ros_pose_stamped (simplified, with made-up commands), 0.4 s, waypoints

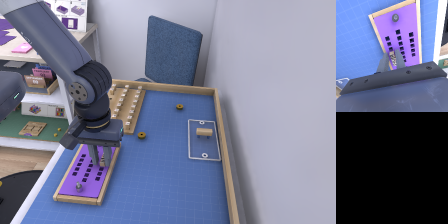R 512 -114 53, 0 0 -100, -100 -1 0, 21. Base. Camera 689 -509 518, -4 80 -60, 100 8 5
pose: {position: {x: 0.5122, y: -0.1138, z: 0.0531}, orientation: {x: 0.709, y: -0.705, z: -0.001, w: 0.002}}
gripper: {position: 0.0208}
base: {forward: 0.0000, left: 0.0000, turn_left: 0.000}

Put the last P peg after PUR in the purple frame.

pose: {position: {x: 0.5066, y: -0.0513, z: 0.0823}, orientation: {x: 0.709, y: -0.705, z: 0.000, w: 0.001}}
base: {forward: -0.0002, left: 0.0000, turn_left: 0.000}
